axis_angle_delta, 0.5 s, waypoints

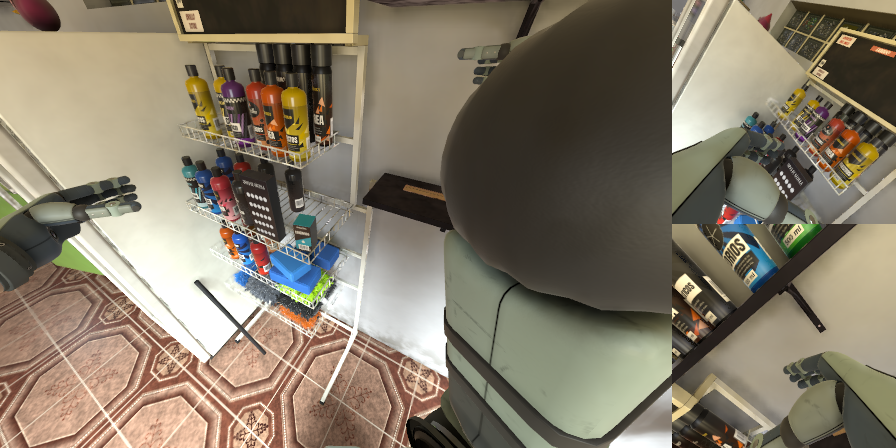R 394 -429 498, 95 31 -6, 30 -94 -17, 81, tips 13 -10 103, 18 89 104, 3 90 105, -11 90 102. L 495 84 358, 24 -97 -6, -97 -24 8, 81, tips 13 10 103, 18 -89 104, 3 -89 105, -11 -90 102. Camera 128 -40 523, 67 -37 -64, -48 -88 0

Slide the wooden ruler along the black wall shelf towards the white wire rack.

right position: 0.6 -8.1 -16.7; rotation: -0.67 0.39 0.63 26.2
left position: 0.0 -0.1 0.0; rotation: 0.31 -0.95 -0.05 0.1
